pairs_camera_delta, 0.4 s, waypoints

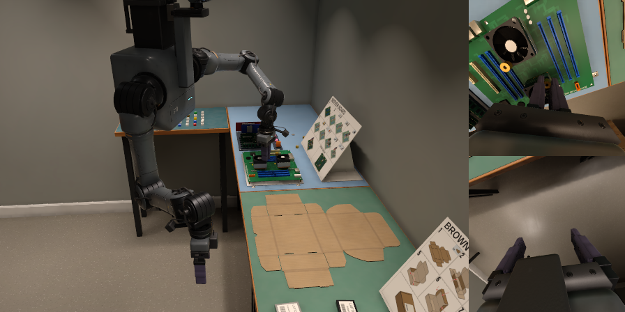R -91 323 1145, 1 90 44, -4 44 -90, 94. L 145 5 1808, 1 89 45, -52 39 -76, 14. Base. Camera 897, -1 -90 -45

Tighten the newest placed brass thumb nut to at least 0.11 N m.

R: position x=+0 y=+0 z=+0 | L: position x=+0 y=+0 z=+0 rotation rx=+0.5 ry=+46.2 rz=+22.9 grip=-5 | base forward=+0 left=+0 turn_left=+0.0
